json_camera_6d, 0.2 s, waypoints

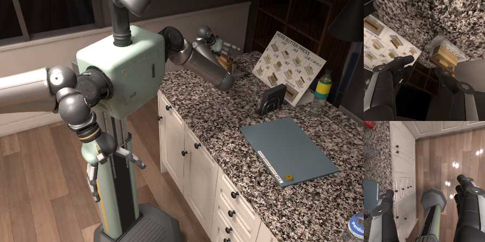R -178 160 962, 38 82 43, -84 50 -22, 126, tips 0 -75 145, 23 74 147, 0 74 147, -23 74 147. L 236 -381 1978, 52 33 79, -81 -10 58, 45, tips 0 32 145, 23 -30 147, 0 -31 147, -23 -102 129. Base. Camera 1187, 1 -77 -63
{"right": {"position": [-0.178, 0.160, 0.962], "rotation": [0.396, 0.275, -0.876, -0.835, 0.505, -0.219], "gripper": 0.126, "thumb": [0.000, -0.075, 0.145], "index": [0.023, 0.074, 0.147], "middle": [0.000, 0.074, 0.147], "ring": [-0.023, 0.074, 0.147]}, "left": {"position": [0.236, -0.381, 1.978], "rotation": [-0.271, 0.938, -0.214, -0.808, -0.101, 0.580], "gripper": 0.045, "thumb": [0.000, 0.032, 0.145], "index": [0.023, -0.030, 0.147], "middle": [0.000, -0.031, 0.147], "ring": [-0.023, -0.102, 0.129]}, "base": [0.000, 0.000, 0.000]}

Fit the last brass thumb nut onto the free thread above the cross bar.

{"right": {"position": [-0.177, 0.161, 0.962], "rotation": [0.395, 0.275, -0.876, -0.835, 0.505, -0.218], "gripper": 0.126, "thumb": [0.000, -0.075, 0.145], "index": [0.023, 0.074, 0.147], "middle": [0.000, 0.074, 0.147], "ring": [-0.023, 0.074, 0.147]}, "left": {"position": [0.251, -0.362, 1.959], "rotation": [-0.240, 0.935, -0.262, -0.820, -0.051, 0.569], "gripper": 0.044, "thumb": [0.000, 0.031, 0.145], "index": [0.023, -0.030, 0.147], "middle": [0.000, -0.031, 0.147], "ring": [-0.023, -0.102, 0.129]}, "base": [0.000, 0.000, 0.000]}
